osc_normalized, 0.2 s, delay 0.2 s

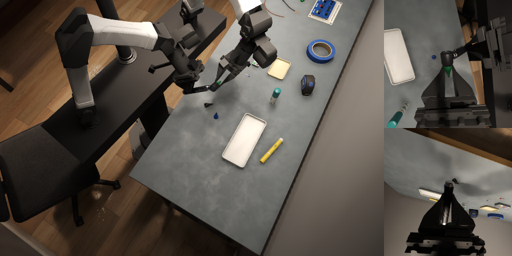R 289 10 906, 58 4 -81, -27 95 -14, 19. L 379 66 963, -22 -43 -87, -97 3 23, 18. Camera 659 -382 1743, -29 30 -91, 78 62 -4

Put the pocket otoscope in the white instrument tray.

[-0.004, -0.007, 0.002, -0.012, -0.002, 0.000, 0.76, -0.004, -0.002, -0.001, 0.005, 0.004, 0.000, 0.66]
